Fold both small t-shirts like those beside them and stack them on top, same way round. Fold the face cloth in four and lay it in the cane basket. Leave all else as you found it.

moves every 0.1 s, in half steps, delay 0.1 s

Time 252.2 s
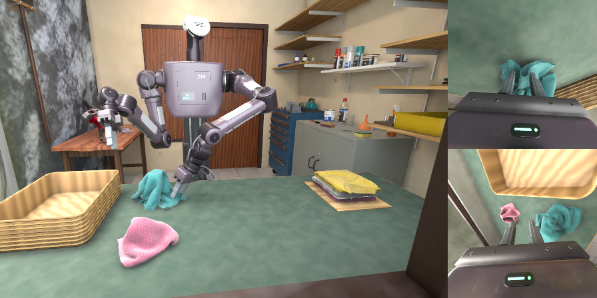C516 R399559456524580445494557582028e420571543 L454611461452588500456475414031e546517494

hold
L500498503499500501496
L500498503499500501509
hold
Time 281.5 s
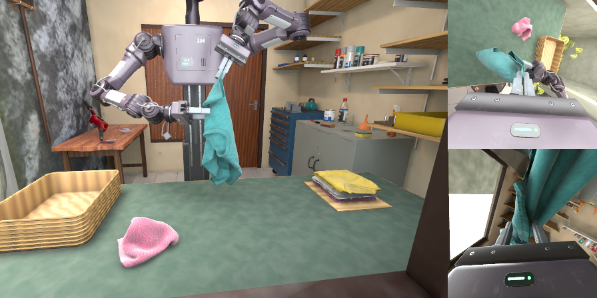C516 R491528455599500486513548587042e367512517 L498497454456587477414452484003e582441522

hold
hold
R503498503500500500486
R504498502500500500472
R504498502
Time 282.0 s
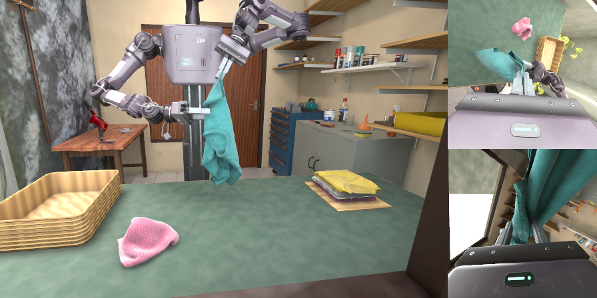C516 R492528455599500486513548587040e367512517 L498497454456587477414452484003e582441522

hold
hold
hold
hold
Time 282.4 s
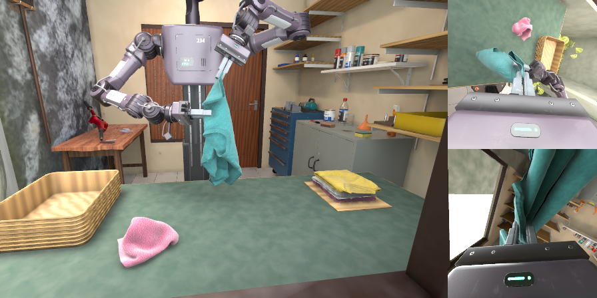C516 R492528455599500486513548587014e368512517 L498497454456587477414452484003e582441522

hold
hold
hold
hold
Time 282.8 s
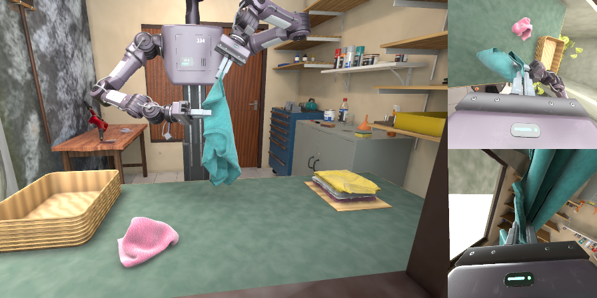C516 R492528455599500486513548587014e368512517 L498497454456587477414452484003e582441522

hold
hold
hold
hold
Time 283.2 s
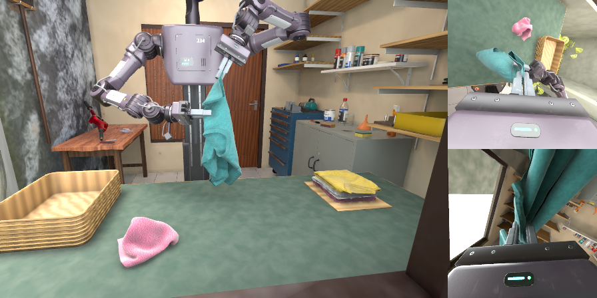C516 R492528455599500486513548587014e368512517 L498497454456587477414452484003e582441522

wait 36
R499498501500500500493
R499498501500500500493
R500498503500500500493
hold
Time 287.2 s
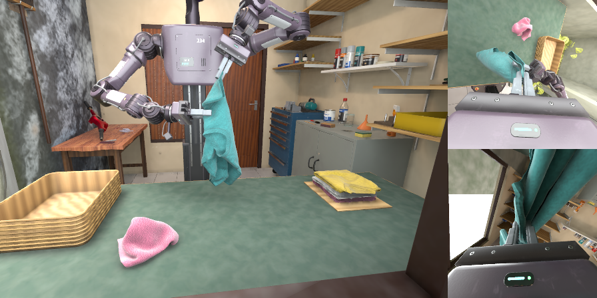C516 R492527455599500486513548587006e368512517 L498497454456587477414452484003e582441522

hold
hold
hold
hold
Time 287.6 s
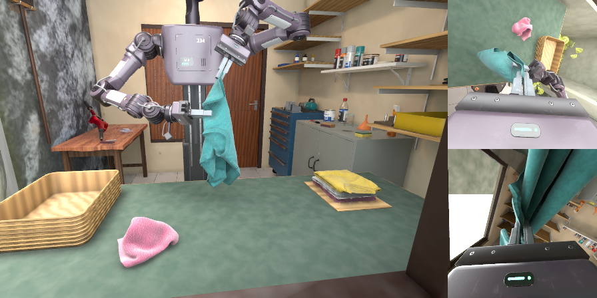C516 R492527455599500486513548587005e368512517 L498497454456587477414452484003e582441522

hold
hold
hold
hold
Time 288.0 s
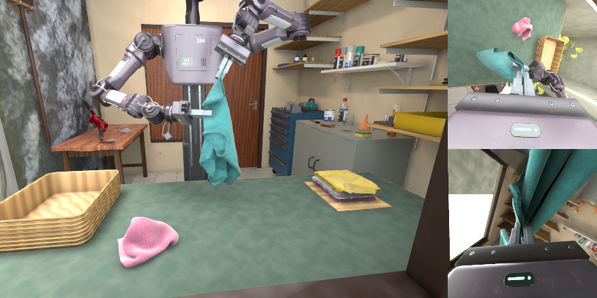C516 R492527455599500486513548587005e368512517 L498497454456587477414452484003e582441522

hold
hold
hold
hold
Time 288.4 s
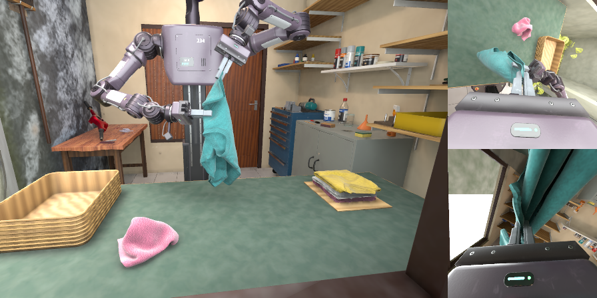C516 R492527455599500486513548587005e368512517 L498497454456587477414452484003e582441522

hold
hold
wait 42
L500500503500500500532
hold
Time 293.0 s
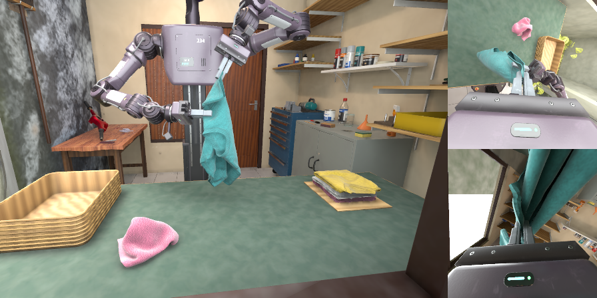C516 R492527455599500486513548587005e368512517 L498497454456587477414452484003e582441522

hold
hold
hold
hold
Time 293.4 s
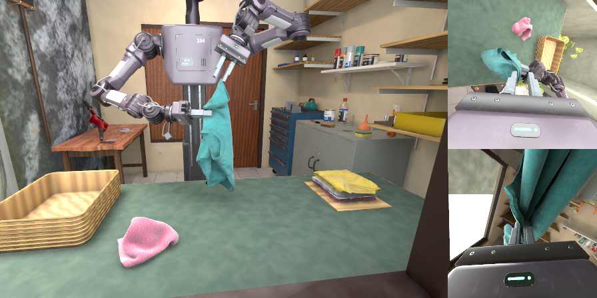C516 R492528455599500486513548587005e368512517 L498498454456587477414452484035e582441522

hold
hold
hold
hold
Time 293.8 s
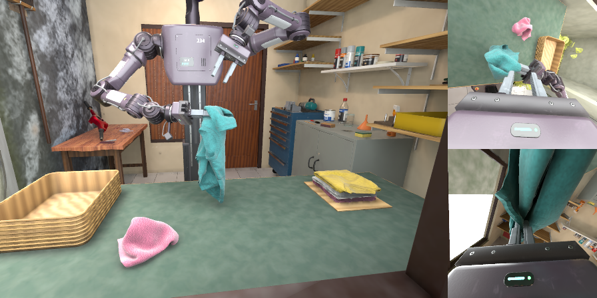C516 R492527455599500486513548587005e368512517 L498498454456587477414452484035e582441522

R497498503 L503494503
R496498501499500501500 L511488503501500501500
R496496501 L524478503501498504503
R494494503500500503500 L537470505500496506500
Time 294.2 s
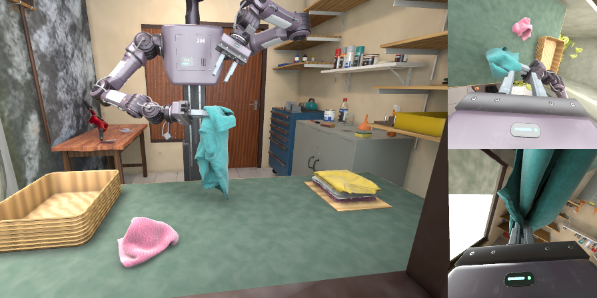C516 R492527455599500486512548587005e367512517 L500496454455587478414451483035e583441524

R491490502498502507500 L551468505502494509505
R491486502497502508500 L561470507505492512500
R490480501497502511500 L565478509506488513500
R489476499496504517500 L567492512508484515500
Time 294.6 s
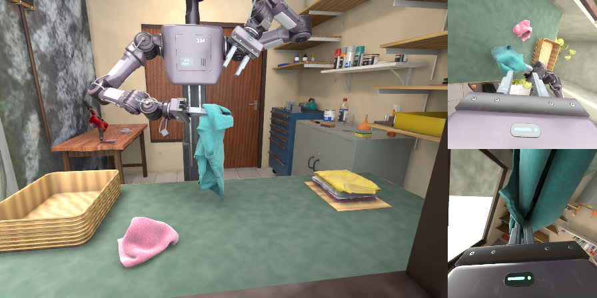C516 R490525455599505485511550586005e364509517 L511489455450584477419446477040e589443534

R489470499493504522500 L565504512512482516500
R492464500493504525500 L560508513513480518500
R492464500493502525500 L553508511515478516500
R492464500492502527500 L550510511515478516500
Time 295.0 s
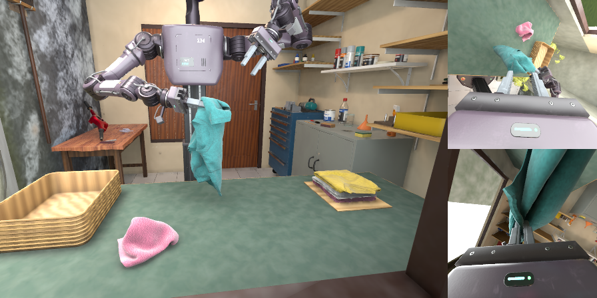C516 R488519454596522481504555584005e361503513 L526490457443579476431439461040e593448544

R492462500490502528500 L545512511513480515500
R492462500490502528500 L542510510513480515500
R492464500490502528500 L541510512516480515500
R493466501489500526500 L538512512516482515500
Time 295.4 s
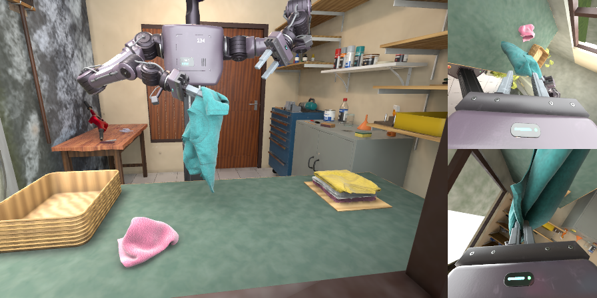C516 R487511453589540477493560579005e361496505 L536493459438574475447437444040e595452551

R492468500487500528500 L535514509516482515500
R492472500487498528500 L531514507515482513500
R490476498486496526500 L527512506513484515500
R490482498483494523500 L522514507512488513500
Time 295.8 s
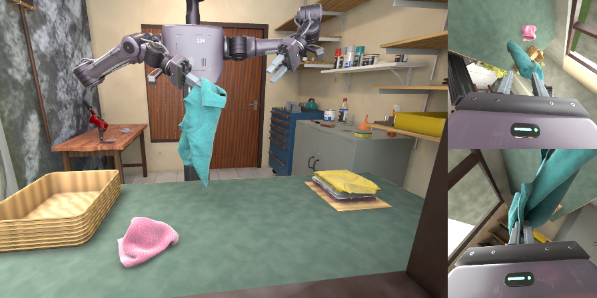C516 R485504453579555473479565573005e365489496 L544496460433570475463439430040e595454555

R489486499481492520500 L517512506511490512500
R489488499481490520500 L513512505509490510500
R489488499479490519500 L511510506508492509500
R490488498478490517500 L510508505508494509500
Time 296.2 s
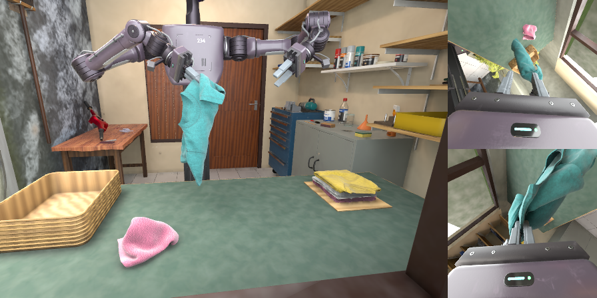C516 R484501452571563469464570561005e368484491 L549499461429565475474442423040e595455556

R492490500478490517500 L510510505507494507500
R493492501478490517500 L508510503507494507500
R492492500478488517500 L508508503508496506500
R492492500478488517500 L506508503507496505500
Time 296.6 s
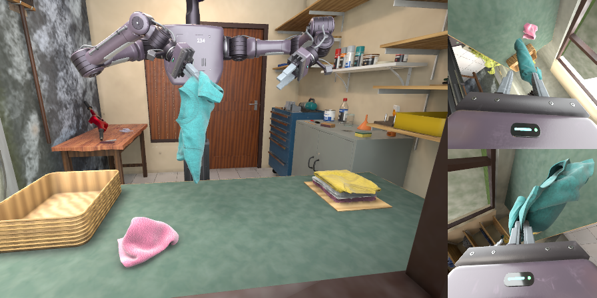C516 R482500451565567464450574546005e370480488 L552502461426562475481445418040e595455556

R492492500478488517500 L504508504505496506500
R493492501478488515500 L504508504505496506500
R491494502479486516500 L506508503505496506500
R490494501478486517500e500476492 L504508504505496506500
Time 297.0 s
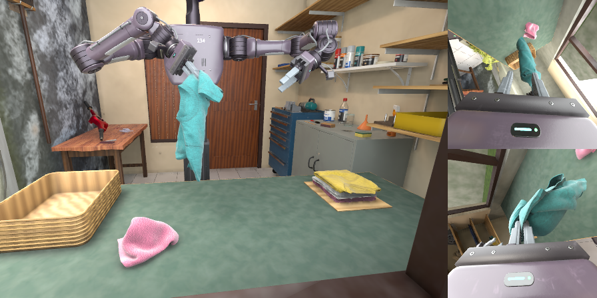C516 R481498451560569458435572525005e371477486 L554504462423560476487449415040e595456556

R493492498478486517500e496466490 L504508504504496504500e499494496
R493494501479486516500e499468493 L503506503504498504500
R493494501479486516500 L503506503504498504500
R492496500479486516495 L503510503507496505500
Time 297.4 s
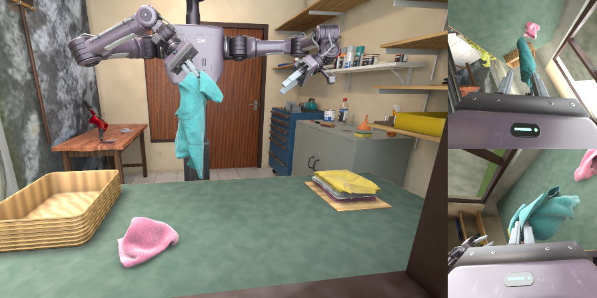C516 R480497450555569453425565506005e371471484 L555506462422557477491452413040e595455555

R493496501481486517500 L503508503507496505500
R496496501481486517500e506482492 L501506504504498504500
R494496500482484516500e499472496 L503506503504498504500
R493496501482484516500 L503508503505496506500
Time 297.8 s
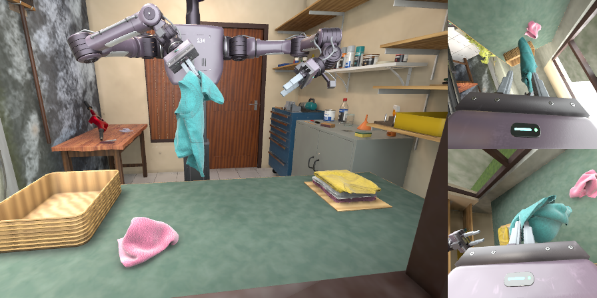C516 R479497450552569449417554488004e371466483 L556508462420555477494455411040e595456555

R493496501481484517500 L500508503505496506500
R493496501482482519500e504484496 L500508503504496504500
R493498501485482519500 L500508503507496505500
R493498501485482519500e504470499 L501508504505496506500
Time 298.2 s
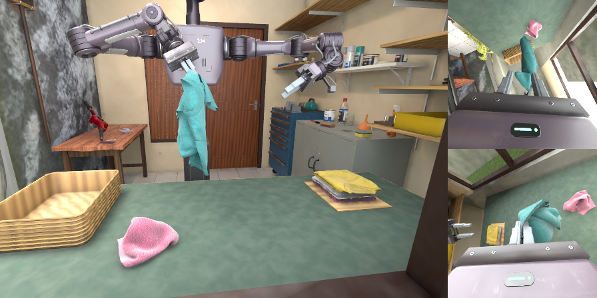C516 R478496449550569447413542473004e372463483 L557510462418553477498459409040e595456554

R496498501485482519500 L500510503505496506500
R496496501485482519500e506478495 L500510503505496506500
R494498503486482521500 L500508503505496506500
R493498501486482518500e503482497 L500510503507496505500
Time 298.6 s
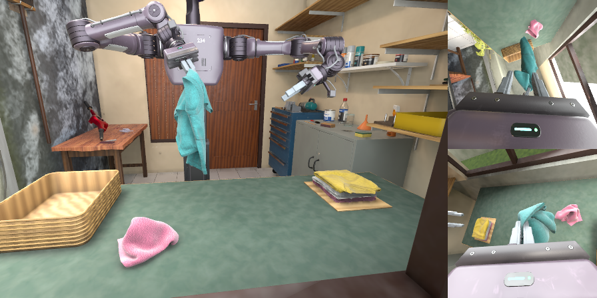C516 R478496449546570446413522455004e373457482 L558513462416550477504463407040e595457554

R494500500486482518500e503474497 L500510503507496505500
R494498500486480521500 L498508504505496506500
R496496501486480521500e509480498 L500508503505498506500
R494500503488482519500 L500510503505498506500e498508486
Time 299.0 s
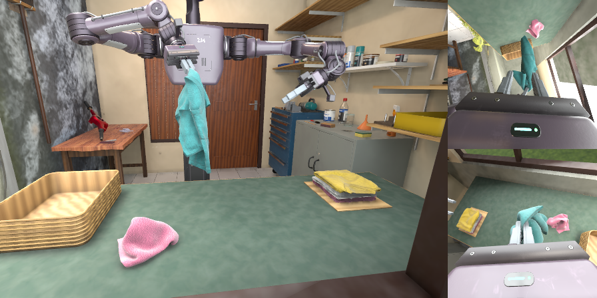C516 R477496449544571445418507443004e374452482 L558515463415548477507468406040e595459553

R496496501488482519500 L499506501505496506500
R496498501488480519500 L500508503506496503500
R494500503488480519500e501478501 L500512506506496503500
R493498501486480518500 L500508503505496506500
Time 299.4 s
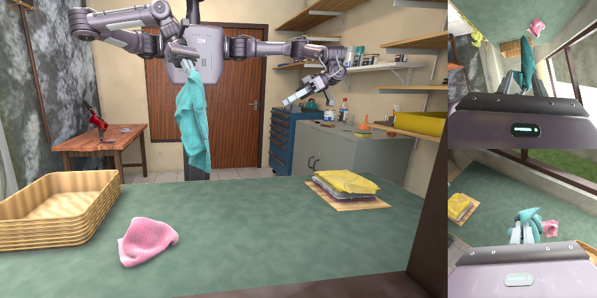C516 R477496448541573445429487431004e375448481 L559518462414545477511473404040e595459552

R494498503486480518500 L500508503505498506500
R496498501488480519500e507484499 L497510503507498505500
R497498500488480519500 L499510501507496505500
R497498503489480518500 L499508501504496504500
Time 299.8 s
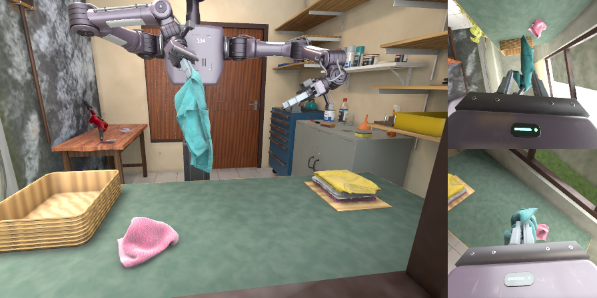C516 R476496448539573444441472424004e376444481 L559520462413543477514478404040e595460551

R496498504489478518500 L498508504504498504500
R494498503489478518500 L498508504504498504500
R496498501489480518500 L497508503504498504500
R496498501486480518500 L497508503505498506500
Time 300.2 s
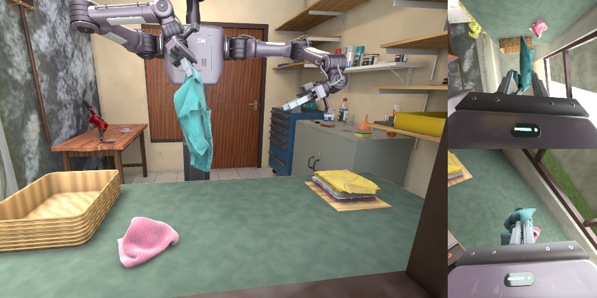C516 R476496448537574444462458418004e376443481 L560523463411540477517482403040e595461550

R496498501486478518500 L499508501507498505500
R497498503489478518500 L499508501506496503500
R497498503491480517500 L497508503504496504500
R497498503491482514500 L496508504504498504500
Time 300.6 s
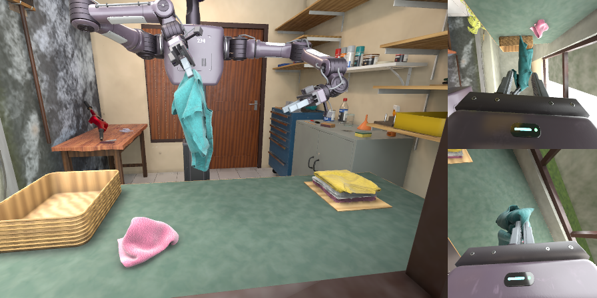C516 R476496448537574444479448417004e377442481 L560525462411538477519486403040e594462550

R497498503491484511500 L497504503
R496498501494488508500 L497502503501500501500
R496498501497494506500
L497500503
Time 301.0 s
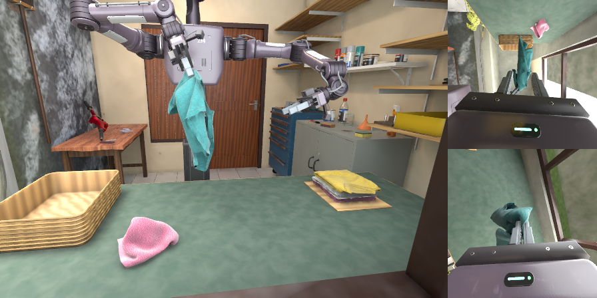C516 R476496448537574444492442419004e377441482 L560526463410537477520489403040e594463549

hold
L497498503
hold
hold
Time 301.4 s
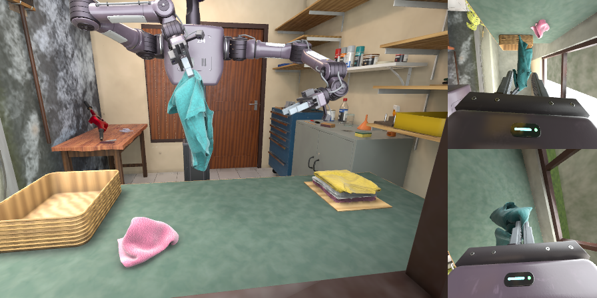C516 R476496448536574444493442419004e377441482 L560526463410536477520489403040e594463549

hold
L494498503
L493498504
L494496503
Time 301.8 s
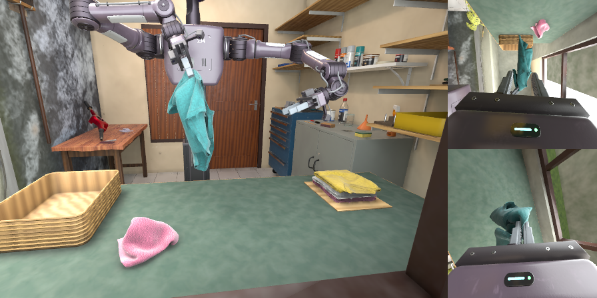C516 R476496447536574444492442419004e377441482 L559526463410537477520489403040e594463549

hold
hold
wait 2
R496498504500496500500 L490502501501500501500
R496498504500492500500 L482504501504500504500
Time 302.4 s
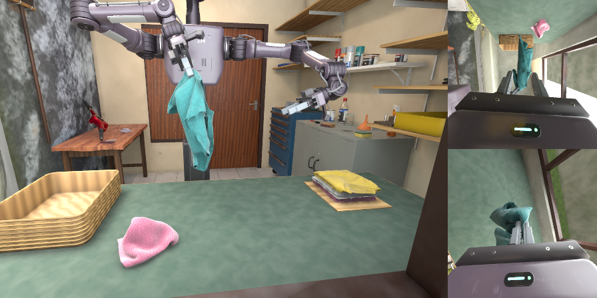C516 R476496448536574444493442419004e376441482 L559526462410536477520489403040e594463549

R497498503501490501500 L472508499504502507500
R497498503501486501500 L463512498504504510500
R497500503501482501500 L458514495505504514500
R496500501503480503500 L452516495506504516500
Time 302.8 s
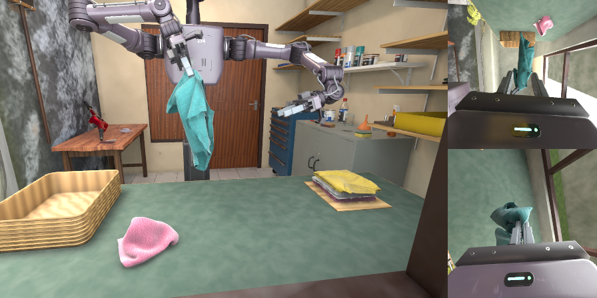C516 R476496448541575448501443418004e373443483 L553529462407531480519493402040e593467546

R499498501501480501500 L451516493505504514500
R497498503501480501500 L451516493505504514500
R497498503501480501500 L449516495508506515500
R497496503500480500500 L451516493506506513500
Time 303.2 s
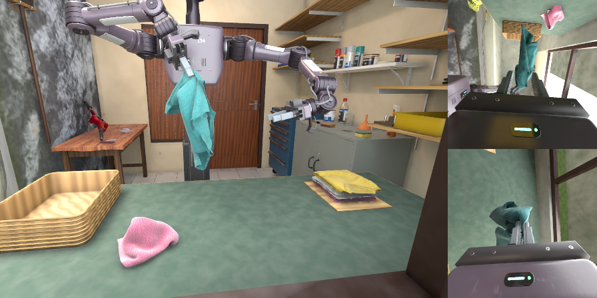C516 R476496448546577456514444418004e369445485 L542533460403520485516500401040e591473540

R497498503500480500500 L451516493505504514500
R497498503501480499500 L451516493506504516500
R498498504501480499500 L452516495506504516500
R497498503499480499500 L451516496505504514500
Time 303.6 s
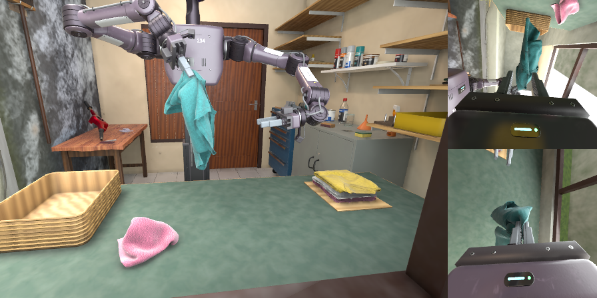C516 R476496448553577464526445421004e366447487 L532537458401510490511507401040e586481535

R497500503499480499500 L449516495505504514500
R497498503499480499500 L451516493505506514500
R497498503499480496500 L451516493505506514500
R497498503499480496500 L451516493505504514500
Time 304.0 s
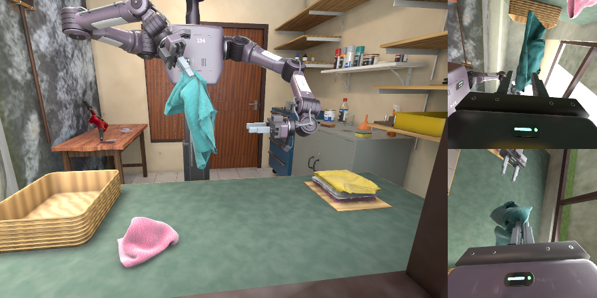C516 R476496448559576472538444426004e363448489 L522541456400499494506512401040e580488529

R497498503497482497500 L455514495506504513500
R497498503497486497500 L463512498505504512500
R498500504499490499500 L473508500502502509500
R500498503499492499500 L480506499503502506500
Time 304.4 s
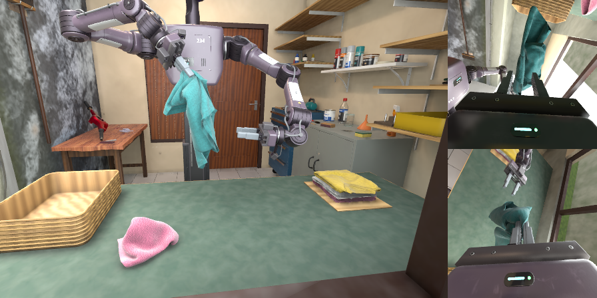C516 R475496447563574478545442432003e362450490 L513544454401489497501516401040e574494524

L490502501
R500498503500498500500
hold
hold
